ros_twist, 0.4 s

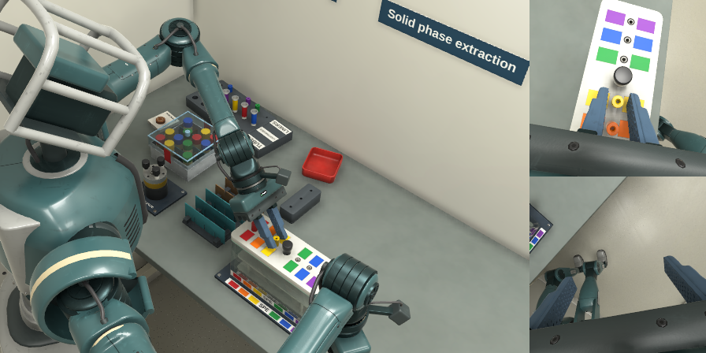R 381 -380 277, 0 0 -100, 0 -100 0, 110. L 424 -15 164, 29 -50 -81, -87 -50 0, 25. Base. Camera 59 -855 1188, 27 68 -68, 95 -32 6

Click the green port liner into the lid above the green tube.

right_twist: {linear: {x: 0.000, y: 0.000, z: 0.000}, angular: {x: 0.00, y: 0.00, z: 0.00}}
right_gripper: {position: 0.110}
left_twist: {linear: {x: 0.020, y: 0.080, z: 0.086}, angular: {x: 0.00, y: 0.00, z: 0.16}}
left_gripper: {position: 0.028}
cmd_vel: {linear: {x: 0.000, y: 0.000}, angular: {z: 0.000}}
